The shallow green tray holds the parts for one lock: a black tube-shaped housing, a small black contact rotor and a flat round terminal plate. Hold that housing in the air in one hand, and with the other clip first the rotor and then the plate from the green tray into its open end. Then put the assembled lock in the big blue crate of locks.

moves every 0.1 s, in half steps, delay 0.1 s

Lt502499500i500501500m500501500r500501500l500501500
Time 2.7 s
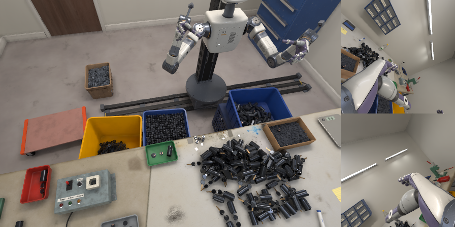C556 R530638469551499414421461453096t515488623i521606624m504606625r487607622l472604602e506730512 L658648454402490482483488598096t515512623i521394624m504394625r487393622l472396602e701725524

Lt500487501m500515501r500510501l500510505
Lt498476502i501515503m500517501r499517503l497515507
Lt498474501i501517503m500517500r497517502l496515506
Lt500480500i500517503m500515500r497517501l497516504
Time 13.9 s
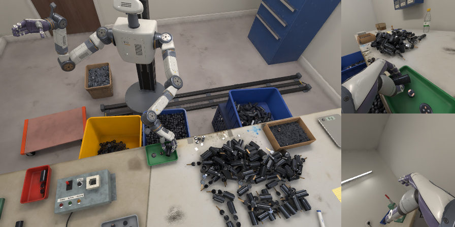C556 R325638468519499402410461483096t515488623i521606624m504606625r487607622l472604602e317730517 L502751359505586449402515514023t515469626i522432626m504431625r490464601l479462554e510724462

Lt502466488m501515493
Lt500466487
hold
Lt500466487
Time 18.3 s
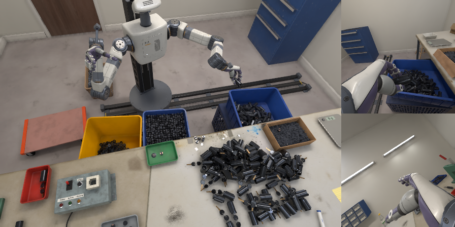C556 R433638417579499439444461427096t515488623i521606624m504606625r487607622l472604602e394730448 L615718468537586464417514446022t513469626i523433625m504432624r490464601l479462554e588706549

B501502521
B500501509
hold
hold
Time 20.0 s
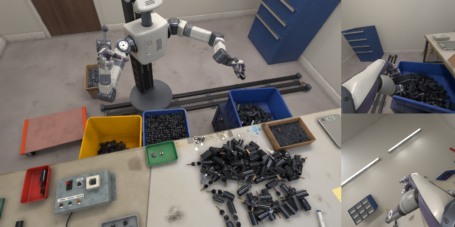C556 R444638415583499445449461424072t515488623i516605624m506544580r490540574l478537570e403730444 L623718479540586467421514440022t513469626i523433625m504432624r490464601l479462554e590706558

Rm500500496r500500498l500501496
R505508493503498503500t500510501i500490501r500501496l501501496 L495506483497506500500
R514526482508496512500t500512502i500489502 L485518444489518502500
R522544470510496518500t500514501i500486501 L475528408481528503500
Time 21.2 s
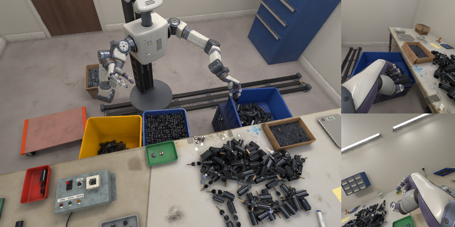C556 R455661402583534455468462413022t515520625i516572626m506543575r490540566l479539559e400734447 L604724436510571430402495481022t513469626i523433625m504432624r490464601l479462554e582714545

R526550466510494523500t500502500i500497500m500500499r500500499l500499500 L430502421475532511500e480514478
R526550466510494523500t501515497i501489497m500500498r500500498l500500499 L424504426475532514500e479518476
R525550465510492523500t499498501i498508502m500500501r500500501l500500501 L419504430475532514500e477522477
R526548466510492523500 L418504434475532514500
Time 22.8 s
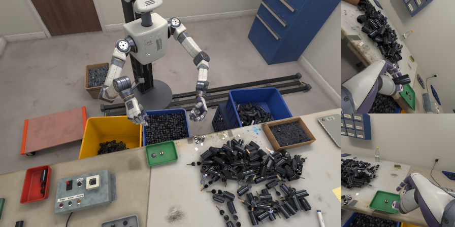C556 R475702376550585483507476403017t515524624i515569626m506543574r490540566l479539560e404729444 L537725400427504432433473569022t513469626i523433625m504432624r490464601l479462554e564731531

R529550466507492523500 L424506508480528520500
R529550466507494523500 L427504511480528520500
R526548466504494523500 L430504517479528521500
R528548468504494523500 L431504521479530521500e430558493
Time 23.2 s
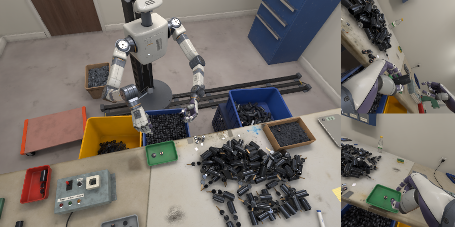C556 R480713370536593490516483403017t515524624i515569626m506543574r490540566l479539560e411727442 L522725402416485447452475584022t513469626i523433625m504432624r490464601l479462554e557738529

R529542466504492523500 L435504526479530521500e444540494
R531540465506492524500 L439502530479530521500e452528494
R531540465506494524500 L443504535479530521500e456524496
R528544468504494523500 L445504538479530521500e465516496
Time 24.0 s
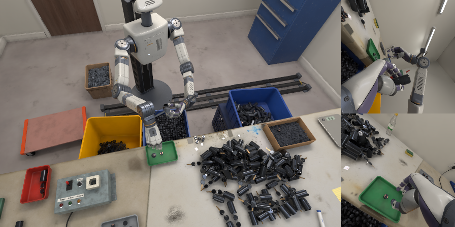C556 R490732357507600499528497404017t515524624i515569626m506543574r490540566l479539560e430719439 L499726417414450492495493600022t513469626i523433625m504432624r490464601l479462554e538751527

R512532484 L479504524490514509500
L492500509496506504500
hold
hold
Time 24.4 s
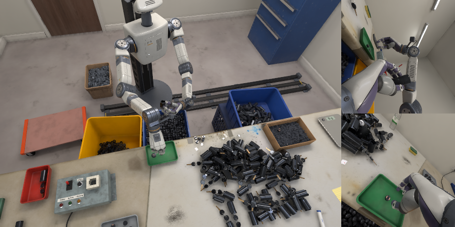C556 R492738354500600500530500405017t515524624i515569626m506543574r490540566l479539560e436716439 L495726421417444503504499600022t513469626i523433625m504432624r490464601l479462554e536751526

hold
hold
R503528500
R503556500
R504568499
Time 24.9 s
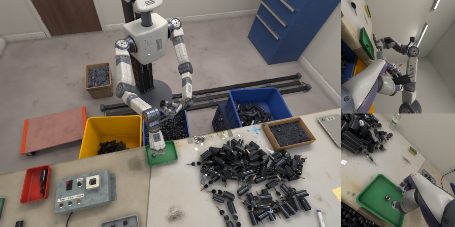C556 R492739354500600500530500405017t515524624i515569626m506543574r490540566l479539560e436717439 L495726421417444503504499600022t513469626i523433625m504432624r490464601l479462554e535750526

R503556497
R503540500
R500526500
R500516500
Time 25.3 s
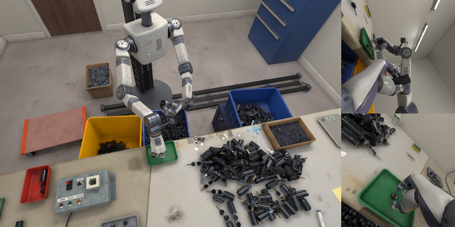C556 R493751354500600500530500405017t515524624i515569626m506543574r490540566l479539560e436723441 L495726421417445503504499600022t513469626i523433625m504432624r490464601l479462554e535750526

hold
R500502500
hold
hold
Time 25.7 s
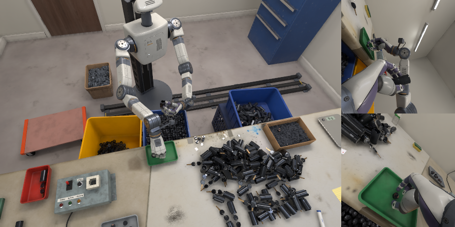C556 R493753354500600500530500405017t515524624i515569626m506543574r490540566l479539560e435724441 L495726421417445503504499600022t513469626i523433625m504432624r490464601l479462554e535750526

Rt500505500i500493500
hold
Rt500505500i500492499
Rt500504500i501492499
Rt500504500i501494500
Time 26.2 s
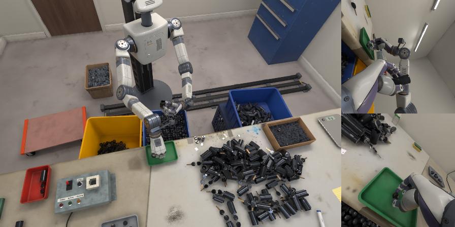C556 R492753354500600500530500405009t515529624i515562626m506543574r490540566l479539560e435724441 L495726421417445503504499600022t513469626i523433625m504432624r490464601l479462554e535750526

Rt500502499i500497499
Rt501508497i501493497m500500498r500500498l500500498
Rt501513496i502488495m500500497r500500497
Rt501514496i502487496m500500497r500500497l501500497
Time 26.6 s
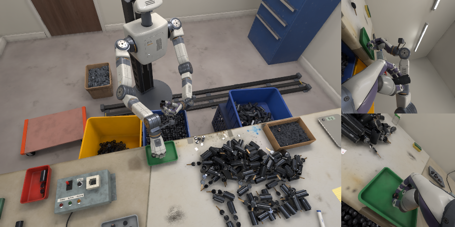C556 R492753354500600500530500405007t515530624i516560625m506544573r490540565l478539559e435724441 L495726421417445503504499600022t513469626i523433625m504432624r490464601l479462554e535750526

Rt501514496i502487496m500500497r500500497
Rm500500497r500500497l501501498
Rm500500497r500500497l501501498
Rm500500497r500500497l500500498
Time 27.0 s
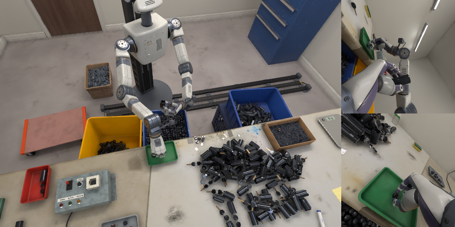C556 R492753354500600500530500405006t515530624i516560625m506544569r490540561l479540556e435724441 L495726421417445503504499600022t513469626i523433625m504432624r490464601l479462554e535750526

R500498500m500500497l500500498
R500490500m500500497r500501497l500500498
R501478501
R500454506m500500497l500501498
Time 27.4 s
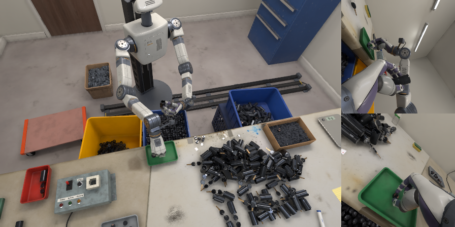C556 R492752354500600500530500405007t515530624i516560625m506544566r490540558l479540553e435724441 L495726421417445503504499600022t513469626i523433625m504432624r490464601l479462554e535750526

R499432511
R499412520m500501498r500501499
R501406528
R501410547
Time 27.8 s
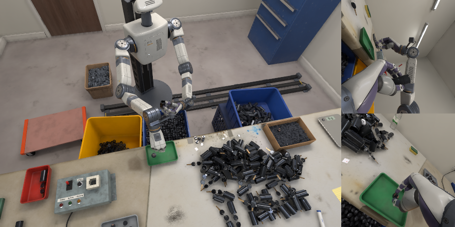C556 R492738357500600500530500404007t515530624i516560625m506545563r490541557l478541551e435719440 L495726421417445503504499600022t513469626i523433625m504432624r490464601l479462554e535750526

R503416564r499501499l500501500e479486494
R504424580
R503432588
R504436592
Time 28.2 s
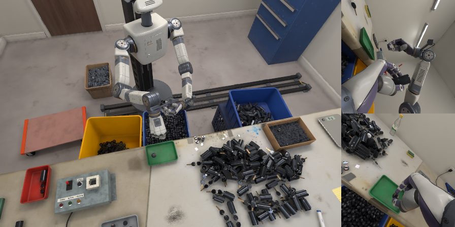C556 R493722370500600499530499404007t515531624i516560625m506545563r490542556l478542551e432717439 L495726421417445503504499600022t513469626i523433625m504432624r490464601l479462554e536751526

R504436595
R504436595
R504440595e500482497
R505452594e488472495
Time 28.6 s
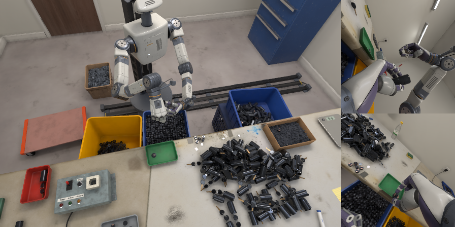C556 R493709388500600499529499404007t515531624i516560625m506545563r490542556l478542551e430716438 L495726421417445503504499600022t513469626i523433625m504432624r490464601l479462554e536750526

R504468595e473468494
R503486594e469474495
R504498592e465474496
R504508590e465466496
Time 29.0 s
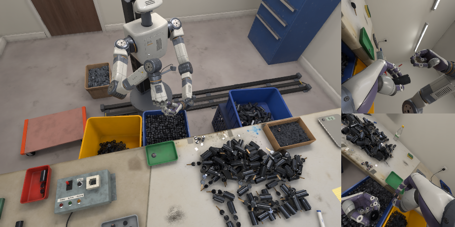C556 R494703407500600499530499404007t515531624i516560625m506545563r490542556l478542551e426711437 L495726421417445503504499600022t513469626i523433625m504432624r490464601l479462554e535750526

R503512582e460464498
R502510554e477474499
R501502523
R501502504
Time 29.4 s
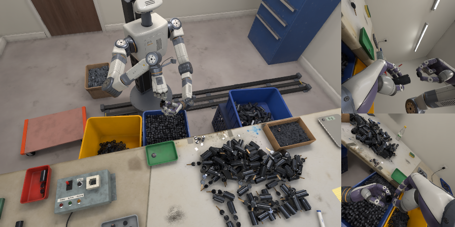C556 R494705420500600499530499404007t515531624i516560625m506545563r490542556l478542551e419705437 L495726421417445503504499600022t513469626i523433625m504432624r490464601l479462554e536750526

hold
hold
hold
R500514500e487500501
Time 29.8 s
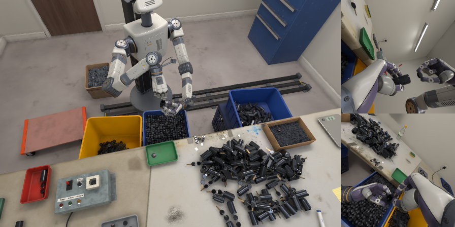C556 R494705420500600500530500404007t515531624i516560625m506545563r490542556l478542551e419705437 L495726421417445503504499600022t513469626i523433625m504432624r490464601l479462554e536751526

R500526500e477496501
R497534500e470494502
R499530501e477500501
R500526500e483500502
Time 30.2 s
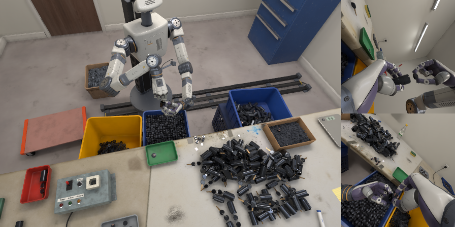C556 R494710420500600500530500404007t515531624i516560625m506545563r490542556l478542551e416704437 L495726421417445503504499600022t513469626i523433625m504432624r490464601l479462554e535750526

R501520499e487500501
R500510500e490494501 Le500496500
hold
R500498500
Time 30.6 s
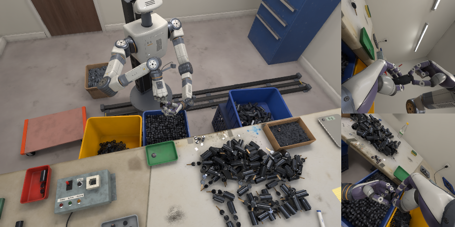C556 R494713420500600500530500404007t515531624i516560625m506545563r490542556l478542551e413704437 L495726421417445503504499600022t513469626i523433625m504432624r490464601l479462554e536751526

hold
hold
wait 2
R501502501
R501506501e490492501
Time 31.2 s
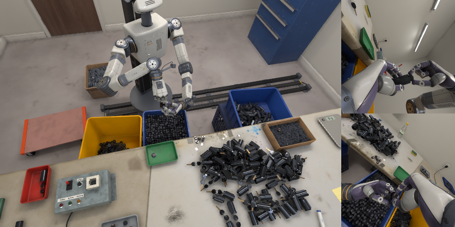C556 R494713420500600500530500404007t515531624i516560625m506545563r490542556l478542551e413704437 L495726421417445503504499600022t513469626i523433625m504432624r490464601l479462554e536750526

R500508503e489488502 Le500500500
R499508501e487486501
hold
Lt506467488
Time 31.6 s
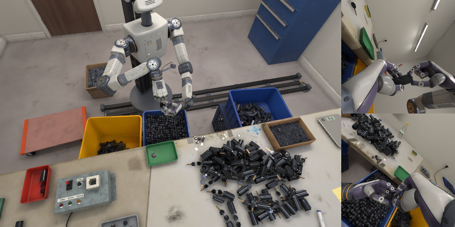C556 R494715421500600500530500405007t515531624i516560625m506545563r490542556l478542551e412702437 L495727421417445503504499600022t513469626i523433625m504432624r490464601l479462554e535751526

Lr499500501
Lt507467488r499500502
Lr500500501
Rt501507499i501493498 Lt505466487
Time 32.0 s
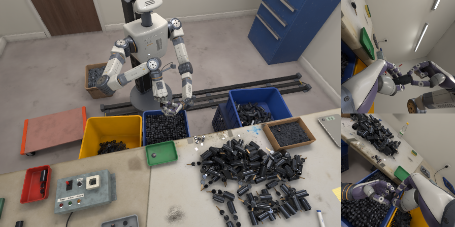C556 R494714421500600500530500404007t515531624i516560625m506545563r490542556l478542551e411702438 L495726421417445503504499600022t515469626i523433625m504433624r490464602l479462554e536751526

Rt500499500i500499500 Lt504466487r500500499
Rt500498500i500502500
Rt500496500i500504500
hold
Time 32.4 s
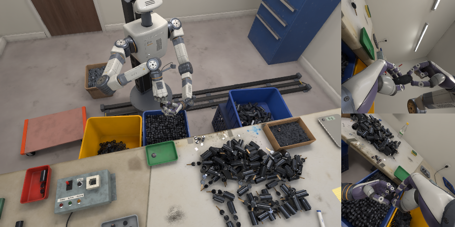C556 R494714421500600500530500404009t515529624i515561626m506545563r490542556l478542551e411702438 L495727421417445503504499600022t515469626i523433625m504433624r490464602l479462554e536751526

Rt500499500
Rt500501500i499502500
Ri499502500
hold
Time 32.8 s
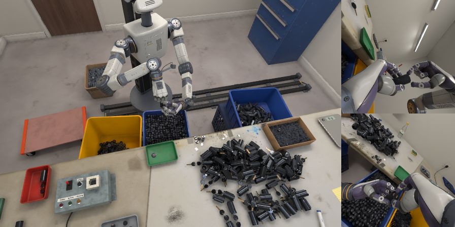C556 R494715421500600500530500405012t515527624i516563625m506545563r490542556l478542551e411702437 L495726421417445503504499600022t515469626i523433625m504433624r490464602l479462554e536751526

hold
R500484500i499503501e499484501 Le500498500
R500470500e499466501
R500470500i500503500m500500501r500500501l500500501
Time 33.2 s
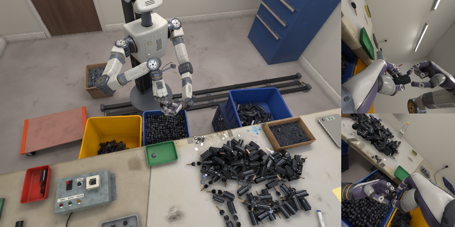C556 R494713421500600500530500405013t515528624i515565626m506545563r490542556l478542551e411701438 L495726421417444503504499600022t515469626i523433625m504433624r490464602l479462554e536751526

Rm500498504r500500503l501498503
Rm500499503r500499503l501497504
Rt500499500m500499507r500498507l500499504
Ri500499500m500500505r500499505l500500503
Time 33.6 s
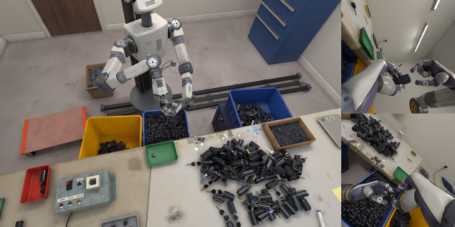C556 R494710421500600500530500405013t515528624i515567625m506544566r490541559l478540555e411697438 L495726421417445503504499600022t515469626i523433625m504433624r490464602l479462554e536751526

Ri500499500l500500503
Rm500500502r500500502
Rt504502500i500504501m500500502
Rt528515497i499525500m499500516r500497506l501500501
Rt547534485i501547492m497528548r499507534l500499513
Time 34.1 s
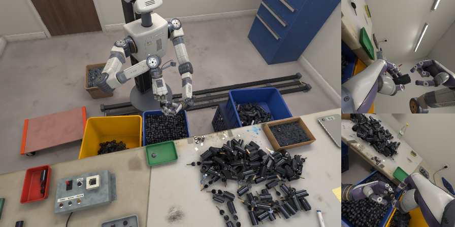C556 R494710421500600500530500405014t516527624i515568626m506543572r490540565l478540558e411697438 L495726421417445503504499600022t515469626i523433625m504433624r490464602l479462554e536751526

Rt544550469i505559478m496581546r495548554l493520541
Rt518556458i511546476m499601514r493594532l483563539
Rt494545464i508523485m501574485r494590499l479577513
Rt491524480i506509492l487557488
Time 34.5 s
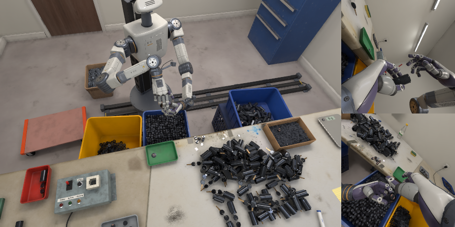C556 R494710421500600500530500405032t570578595i520631608m503618624r485589622l472562602e411697438 L495726421417445503504499600022t515469626i523433625m504433624r490464602l479462554e536751526

Rt495506495i501500501m501506495r500515489l497521487
Rt499492506i495479516m499480512r501494504
Rt493478513i491446527m499433515r502457517l503480511
Rt482466512i492427520m501405482r505414498l512440508
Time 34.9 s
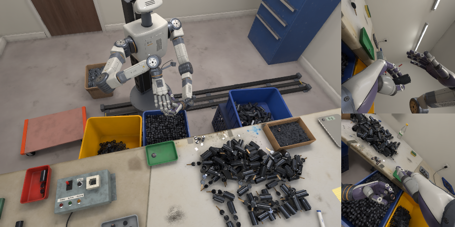C556 R494710421500600500530500405024t560599578i524634608m504642612r483637605l459617591e411697438 L495726421417445503504499600022t515469626i523433625m504433624r490464602l479462554e536751526

Rt470459501i498435505m503426456r506417460l517426478
Rt471466493i502460497m502468458r505452451l513448461
Rt482480493i501484497l508483467
Rt492491497m500498493l503498487
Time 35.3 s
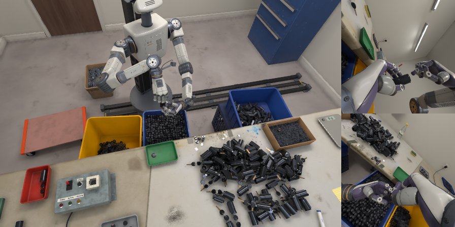C556 R494710421500600500530500404000t531555585i517553626m506545583r490541579l475540576e411697438 L495726421417445503504499600022t515469626i523433625m504433624r490464602l479462554e536751526

Rt498498499i500496499m500500495r500500494l501500494
R499506499t498498499l500501496
R496518496
R495526494t499499499
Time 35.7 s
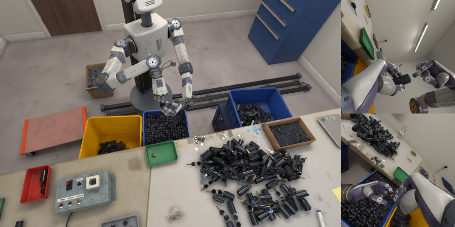C556 R494711421500600500530500405000t523545582i517549625m506544575r490540567l478538561e411697438 L495726421417445503504499600022t515469626i523433625m504433624r490464602l479462554e536751526

R497526497t499499499
R500520500
R500518500
R500520500
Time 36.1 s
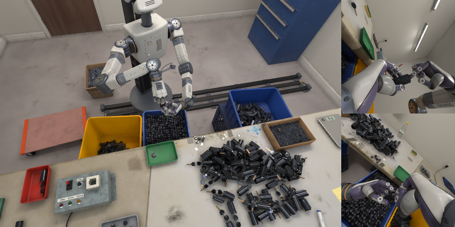C556 R494715420500600500530500404000t522544581i517548624m506544574r490540566l477539560e409699438 L495727421417445503504499600022t515469626i523433625m504433624r490464602l479462554e536751526

R500522500
R499526501i500502501
R500528503i499503501 Lt507466487r501500500
R500528503i499505502
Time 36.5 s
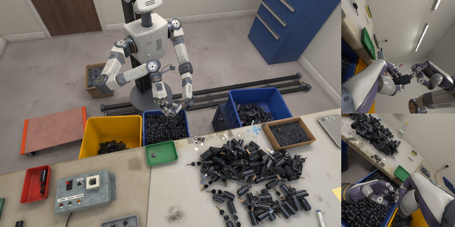C556 R494717419501600499529499404000t521544580i518545623m506544574r490540566l478539560e409701438 L496728421417445503504499600022t513469626i523433625m503433624r490465601l479462554e536751526

Lr501499502
Ri499506502 Lr500498503
Lr499497504
Ri499506502 Lr498496505
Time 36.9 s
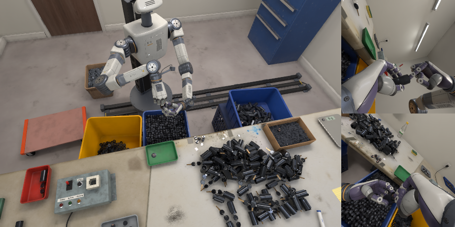C556 R494718419501600499529499404000t521544580i518545623m506544574r490540566l478539560e408701438 L496728421417445503504499600021t514469626i523433625m503433624r491465600l479462554e536751526

Ri499508502
R498508504
R498496504
R500484503 Lr501500499
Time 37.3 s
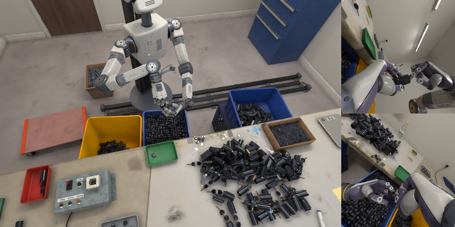C556 R494717419501600499529499404000t521543580i518545623m506544574r490540566l478539560e408701438 L496728421417445503504499600021t514469626i523433625m503433624r489464602l479462554e536751526

R501474501 Lr501501498
R501452501i498508502 Lr501501497
R501434501i498509502e511454501 Lt504466487r501501499
R499446501i500502501 Lt501466486r500500501
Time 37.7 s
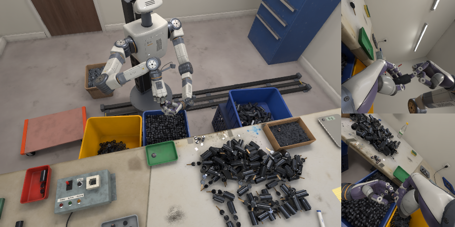C556 R494712420500600500530500405000t521544580i517548625m506544574r490540566l478539560e411698438 L495726421417444503504500600021t517470626i523432625m504434624r490465600l479462554e536751526

Ri500499500 Lt500465486
R500498500i500498499
hold
hold
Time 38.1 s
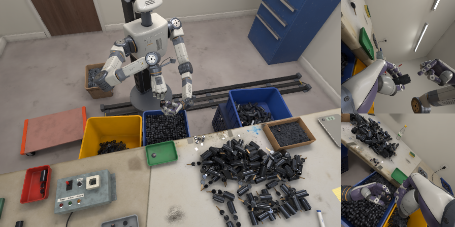C556 R493705420500600500530500405000t521544580i517548625m506544574r490540566l478539560e411693438 L495726421417444503504499600021t514469626i523433625m504433624r490465601l479462554e536750526

Rt499501502i499505502
Rt499499517i498519505
Rt497482538i497535505
Rt495453539i498549499l501500500
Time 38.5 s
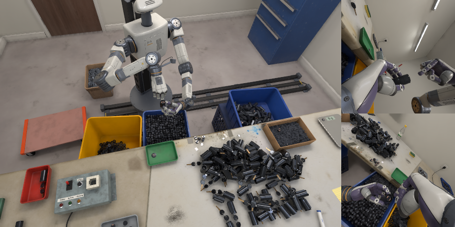C556 R494705420500600500530500404000t521544586i517552626m506544574r490540566l478539560e411693438 L495726421417445503504499600021t514469626i523433625m504433624r490465601l479462554e536750526

Rt496450523i500540495
Rt497464505
Rt499484498
hold
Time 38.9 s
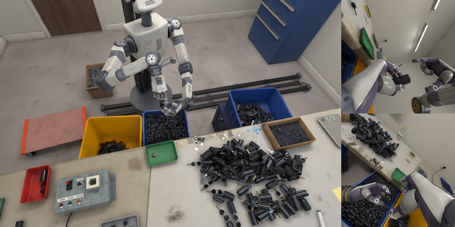C556 R494705420500600500530500405065t516494624i515603624m506544574r490540566l478539560e411693438 L495726421417445503504499600021t514469626i523433625m504433624r490465601l479462554e536750526

Ri500501500
Rt500499500
Rt500499500
hold
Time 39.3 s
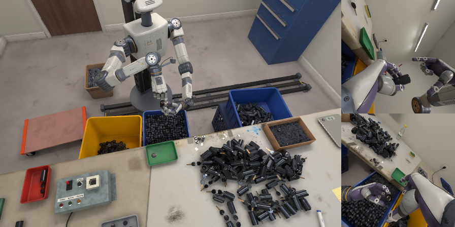C556 R494705420500600500530500405072t515488623i515606623m506544574r490540566l478539560e411693438 L495726421417445503504499600021t514469626i523433625m504433624r490465601l479462554e536750526

hold
hold
R492498454500506500500t500503501i500494502
R483498408500514500500t500512502i500482498
R475502378500520500500
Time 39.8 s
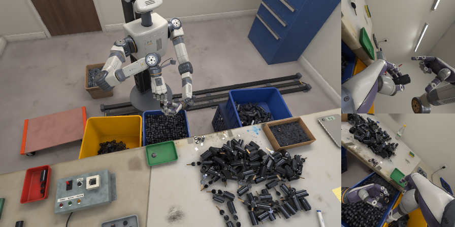C556 R493704415500600500527500404068t515489624i515601625m506544574r490540566l478539560e411693438 L495726421417445503504499600021t514469626i523433625m504433624r490465601l479462554e536750526

R476508380500522500500t500511500i500488492
R476520382500524500500t500509496i501488485
R479534388499524499500t500509491i501489487e511504498
R478552394497526500500t500512483i501491492
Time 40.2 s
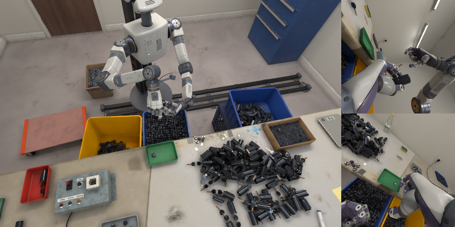C556 R488707392500600501513501401041t515506623i516578612m506544574r490540566l478539560e413694438 L495726421417445503504499600021t514469626i523433625m504433624r490465601l479462554e536750526

R479564398497528500500t501510486i500498498
R482572401499530501500t501510491i500497500
R483572403497528500500t499500502i500496499r500500499l501500499
R484572410497526500500t499500500i500498500r501500500l501500500
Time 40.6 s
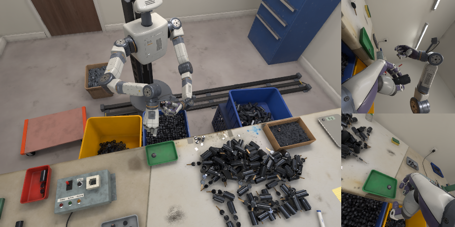C556 R484719371500600501494501400025t517519607i516573608m506544574r490540566l478539560e417697437 L495726421417444503504499600021t514469626i523433625m504433624r490465601l479462554e535750526

R483574417499522499500t500501498i500499499r501500500
R487574434499516499500t501506496i501497499m500500498r500500498l500500498
R490574450t501504498i500501500m500499500r499500500l500501500
R495574464497504500500i500499500l500501500
